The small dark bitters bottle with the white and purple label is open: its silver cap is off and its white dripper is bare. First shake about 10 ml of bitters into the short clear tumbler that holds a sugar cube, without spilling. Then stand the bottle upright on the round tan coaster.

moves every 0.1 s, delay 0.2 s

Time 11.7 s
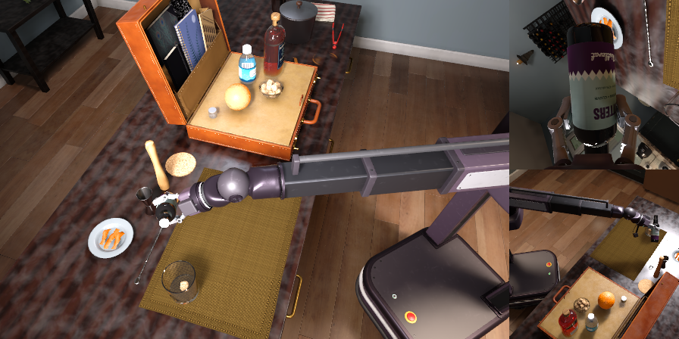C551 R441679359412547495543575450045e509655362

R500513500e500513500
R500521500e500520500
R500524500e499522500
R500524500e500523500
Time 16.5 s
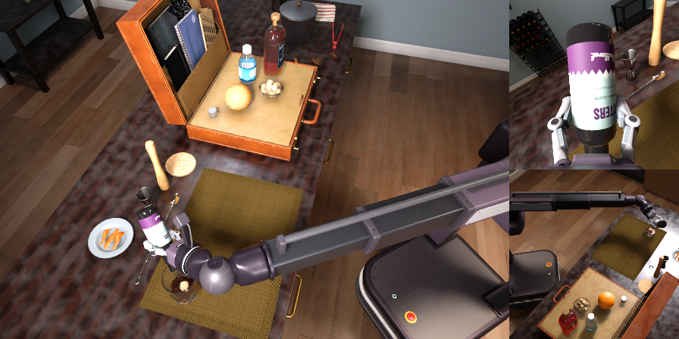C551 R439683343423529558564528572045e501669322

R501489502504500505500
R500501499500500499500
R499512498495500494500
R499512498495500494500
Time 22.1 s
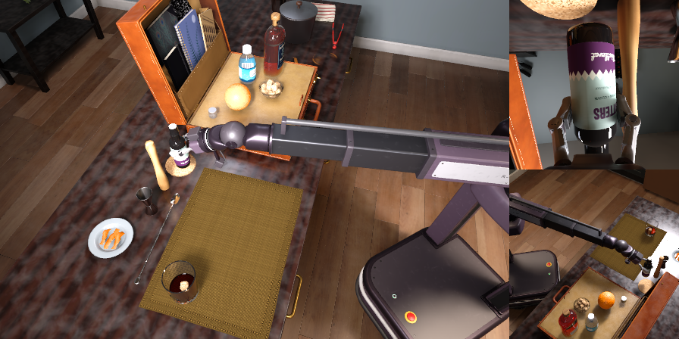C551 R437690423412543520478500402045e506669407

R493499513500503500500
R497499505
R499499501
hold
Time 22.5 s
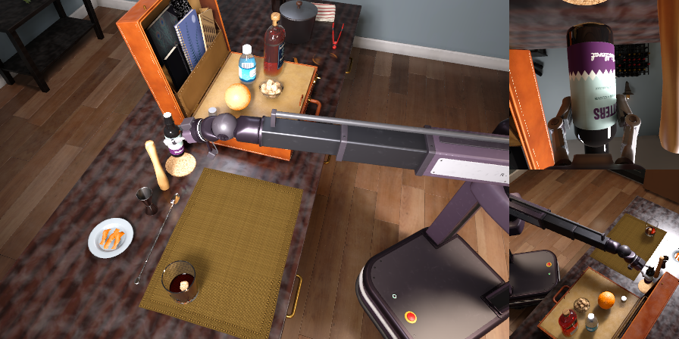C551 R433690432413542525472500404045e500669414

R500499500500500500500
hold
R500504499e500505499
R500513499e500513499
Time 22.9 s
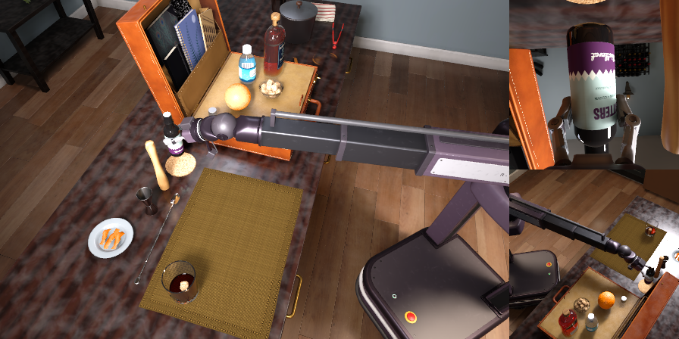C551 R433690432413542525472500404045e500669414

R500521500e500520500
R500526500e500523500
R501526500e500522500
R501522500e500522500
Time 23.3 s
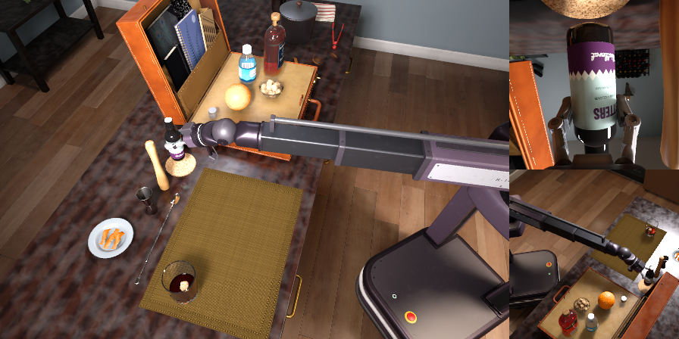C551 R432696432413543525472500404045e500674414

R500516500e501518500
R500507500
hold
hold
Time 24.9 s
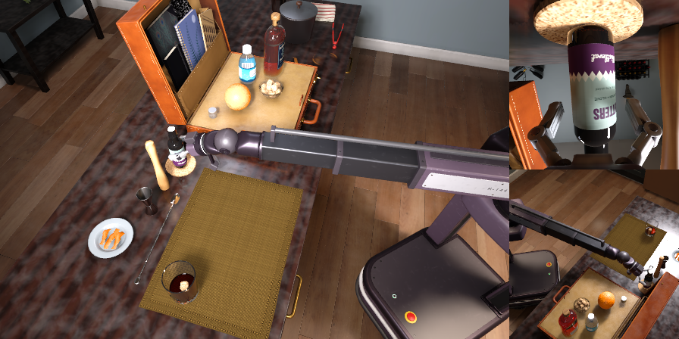C551 R434704431413542525472500404070e501683414

R539500489
R542500488
R536501490
R525501493
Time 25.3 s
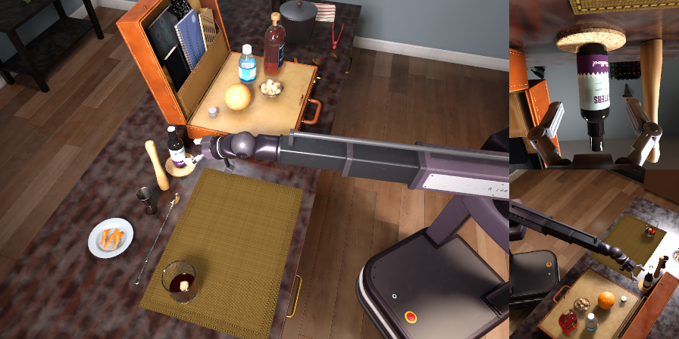C551 R447704427413542525472500404070e512683411

R512500497
hold
R500500500
hold
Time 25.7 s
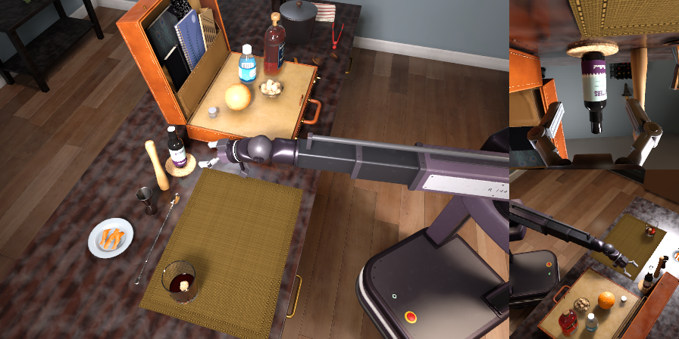C551 R457704425413542525472500404070e524684407

hold
hold
hold
hold
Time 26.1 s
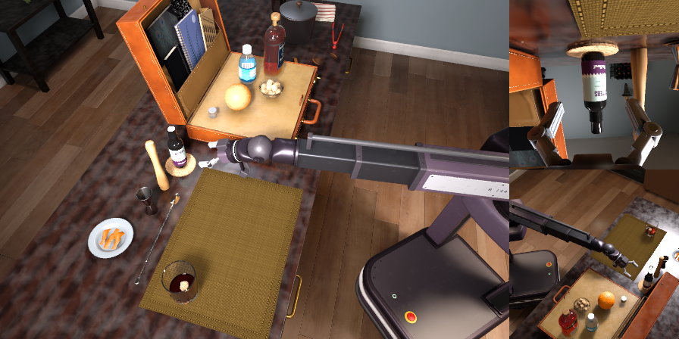C551 R457704425413542525472500404070e524684407

hold
hold
hold
hold
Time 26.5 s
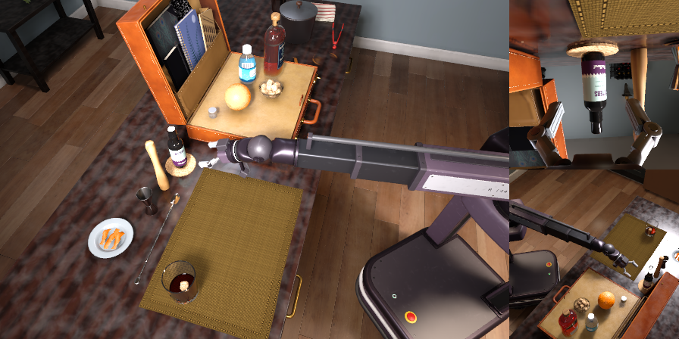C551 R457704425413542525472500404070e524684407

hold
hold
hold
hold
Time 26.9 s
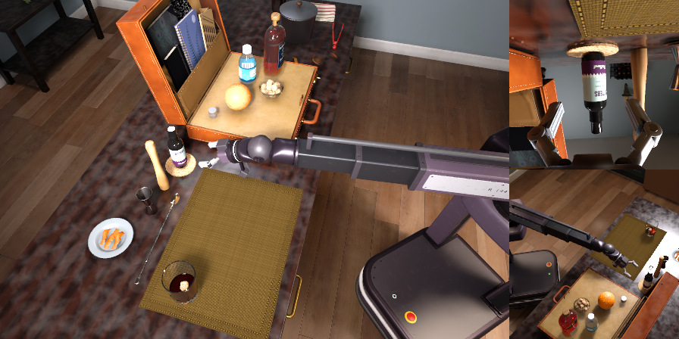C551 R457704425413542525472500404070e524684407

hold
hold
hold
hold
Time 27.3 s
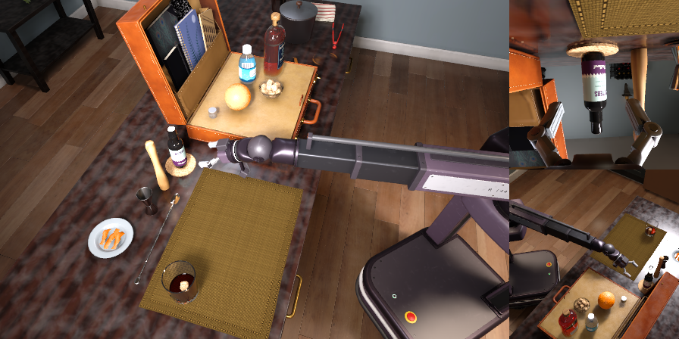C551 R457704425413542525472500404070e524684407

done
